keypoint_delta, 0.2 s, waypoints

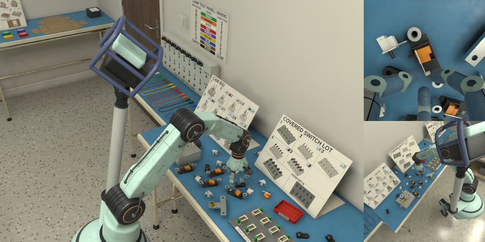R 239 1222 1327, -2 100 -6, -100 -2 -3, 19, tips 0 -17 146, 15 9 146, -15 8 147. Base. Camera 1284, 0 55 83, 100 1 0

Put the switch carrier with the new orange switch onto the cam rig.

R500478500500501500500501500t500500500i500500500m500500500 B500500500
